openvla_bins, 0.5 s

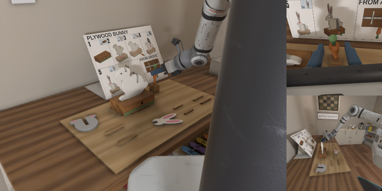R 61 -110 1018, -70 21 68, 60 -35 72, 43. Camera 473, 1 -89 -45

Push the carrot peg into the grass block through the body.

125 129 131 127 128 128 101
